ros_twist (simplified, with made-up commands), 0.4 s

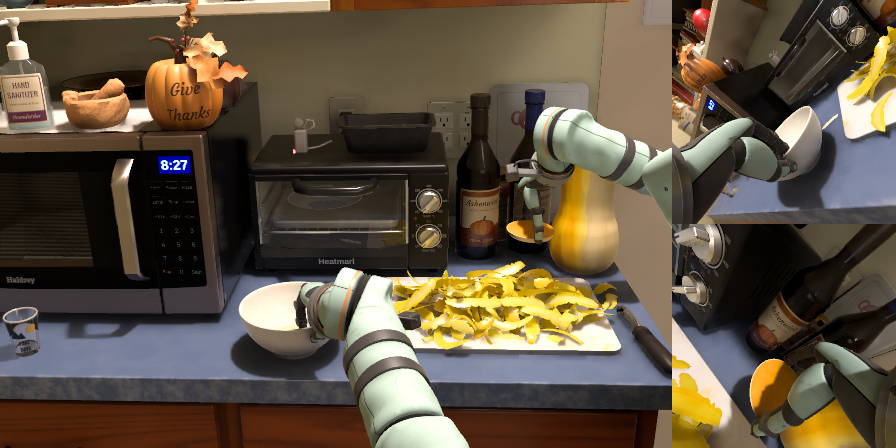R 256 -595 87, 0 4 -100, 16 -99 -4, 70, tips 12 -5 104, 18 78 105, 3 77 105. L 581 -290 58, 22 -38 -90, -45 78 -44, 1, tips 13 -36 104, 17 -49 105, 3 -50 106. Camera 461 574 541, 9 -93 -35, -100 -8 -4

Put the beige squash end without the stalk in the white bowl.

right_twist: {linear: {x: 0.120, y: 0.153, z: 0.079}, angular: {x: -0.01, y: -0.01, z: 0.64}}
right_gripper: {position: 0.055}
right_thumb: {thumb_x: 0.000, thumb_y: 0.000, thumb_z: 0.000}
right_index: {index_x: 0.000, index_y: 0.000, index_z: 0.000}
right_middle: {middle_x: 0.000, middle_y: 0.000, middle_z: 0.000}
left_twist: {linear: {x: -0.001, y: 0.000, z: 0.001}, angular: {x: 0.00, y: 0.00, z: 0.00}}
left_gripper: {position: 0.000}
left_thumb: {thumb_x: 0.000, thumb_y: 0.000, thumb_z: 0.000}
left_index: {index_x: 0.000, index_y: 0.000, index_z: 0.000}
left_middle: {middle_x: 0.000, middle_y: 0.000, middle_z: 0.000}
